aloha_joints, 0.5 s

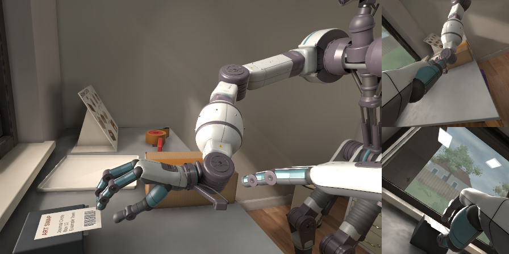R joints 100 -2 -115 58 -13 -65 120, 972 196 877, 78 0 -62, 62 3 78, 32, tips 22 32 153, 30 84 155, 6 85 155. L joints 81 71 -60 84 124 -67 -72, 698 460 953, 6 -17 -98, -32 93 -18, 35, tips 72 -128 92, 38 -177 120, 6 -190 126. Torso joints 467. Base. Camera 972 653 1177, -32 -91 -25, -95 32 7
[1.411, 1.240, -1.049, 1.460, 2.165, -1.162, -1.253, 0.30, 0.072, -0.128, 0.092, 0.038, -0.177, 0.120, 0.006, -0.190, 0.126, 1.741, -0.036, -2.006, 1.016, -0.221, -1.139, 2.087, 0.27, 0.022, 0.032, 0.153, 0.030, 0.084, 0.155, 0.006, 0.085, 0.155, 0.467, 0.000, 0.000, 0.000]

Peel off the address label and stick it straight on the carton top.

[1.410, 1.239, -1.049, 1.459, 2.166, -1.162, -1.254, 0.29, 0.072, -0.128, 0.092, 0.038, -0.177, 0.120, 0.006, -0.189, 0.126, 1.676, -0.066, -1.916, 0.882, -0.326, -1.055, 2.073, 0.27, 0.022, 0.032, 0.153, 0.030, 0.084, 0.155, 0.006, 0.084, 0.154, 0.467, 0.000, 0.000, 0.000]
